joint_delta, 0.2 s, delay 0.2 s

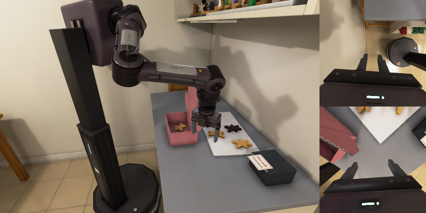R joints -60 33 57 98 -76 -23 44, 113 -563 149, 7 3 -100, 2 -100 -3, 92. L joints 4 62 -15 101 -71 -18 49, 428 336 185, 19 -23 -96, -76 -65 0, 30. Torso joints 917. Base. Camera -454 -804 607, 67 58 -46, 63 -77 -6

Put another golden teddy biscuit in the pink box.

R626626411276559537445500 L499501501501501500500500 B500500500
